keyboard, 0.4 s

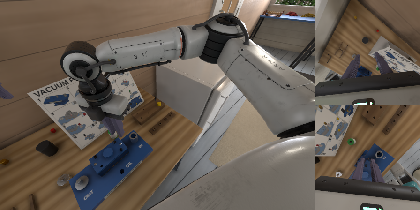R -145 360 217, 0 100 0, 96 0 -29, 22. L -454 224 226, 0 100 0, -1 0 100, 54. Base. Camera 1311, 0 72 70, 100 0 0

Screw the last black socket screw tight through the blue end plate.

R> d34 w79 q43
